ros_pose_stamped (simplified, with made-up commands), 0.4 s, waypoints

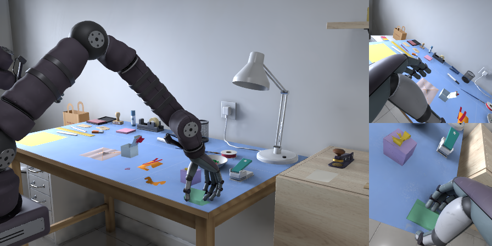R 617 -345 760, -21 4 -98, 97 -14 -22, 49, tips 16 7 140, 21 71 140, 4 71 140, -12 83 136, -27 94 121. L 524 238 1029, 69 -51 -51, -60 -80 0, 114, tips 15 24 137, 21 -109 141, 4 -109 141, -13 -110 136, -28 -111 118. Camera -330 -1110 1270, 74 63 -22, 65 -76 -1
right_pose: {position: {x: 0.6165, y: -0.3448, z: 0.7600}, orientation: {x: -0.752, y: -0.650, z: 0.069, w: 0.086}}
right_gripper: {position: 0.0491}
right_thumb: {thumb_x: 0.0159, thumb_y: 0.0069, thumb_z: 0.1402}
right_index: {index_x: 0.0206, index_y: 0.0710, index_z: 0.1400}
right_middle: {middle_x: 0.0041, middle_y: 0.0711, middle_z: 0.1403}
right_ring: {ring_x: -0.0125, ring_y: 0.0830, ring_z: 0.1360}
right_little: {little_x: -0.0274, little_y: 0.0945, little_z: 0.1205}
left_pose: {position: {x: 0.5236, y: 0.2377, z: 1.0292}, orientation: {x: 0.825, y: -0.274, z: 0.469, w: 0.156}}
left_gripper: {position: 0.1142}
left_thumb: {thumb_x: 0.0150, thumb_y: 0.0244, thumb_z: 0.1374}
left_index: {index_x: 0.0211, index_y: -0.1093, index_z: 0.1406}
left_middle: {middle_x: 0.0040, middle_y: -0.1093, middle_z: 0.1405}
left_ring: {ring_x: -0.0126, ring_y: -0.1100, ring_z: 0.1359}
left_little: {little_x: -0.0280, little_y: -0.1111, little_z: 0.1181}

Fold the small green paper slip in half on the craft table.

right_pose: {position: {x: 0.6151, y: -0.3446, z: 0.7578}, orientation: {x: -0.752, y: -0.650, z: 0.071, w: 0.088}}
right_gripper: {position: 0.0600}
right_thumb: {thumb_x: 0.0150, thumb_y: -0.0026, thumb_z: 0.1394}
right_index: {index_x: 0.0206, index_y: 0.0727, index_z: 0.1405}
right_middle: {middle_x: 0.0041, middle_y: 0.0712, middle_z: 0.1404}
right_ring: {ring_x: -0.0125, ring_y: 0.0831, ring_z: 0.1360}
right_little: {little_x: -0.0274, little_y: 0.0941, little_z: 0.1205}
left_pose: {position: {x: 0.5236, y: 0.2375, z: 1.0292}, orientation: {x: 0.825, y: -0.274, z: 0.469, w: 0.156}}
